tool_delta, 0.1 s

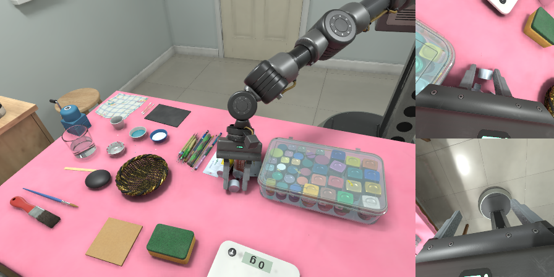R 340 269 1241, 0 100 0, 42 0 91, 110. L 11 558 434, -16 83 -53, -99 -16 6, 39. Camera 581, -7 66 74, 99 11 0

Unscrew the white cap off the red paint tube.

R500500500 L500500498500500500505
